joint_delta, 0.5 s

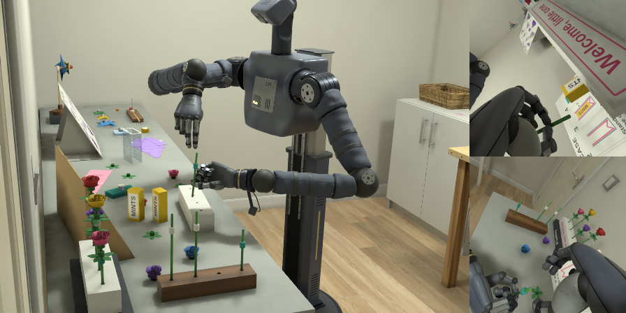R joints 86 5 -74 92 64 -76 36, 500 151 278, 0 0 -100, 65 76 0, 47, tips 15 16 124, 24 78 125, 6 78 125, -10 40 67, -21 39 60. L joints -5 42 -18 117 109 -18 -160, 508 149 144, 98 -19 -3, 19 98 -1, 0, tips 17 -37 106, 19 -52 108, 7 -45 64, -11 -42 57, -22 -41 52. Torso joints 706. Base. Camera 1362 1549 732, -56 -77 -29, -81 58 2

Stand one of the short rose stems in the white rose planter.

R500500500500500500500501t500500500i500500500m500500500r499500499l500500500 L566594403521434580682500t500497498i500503498m500500500r500500500l501501501 B500500500
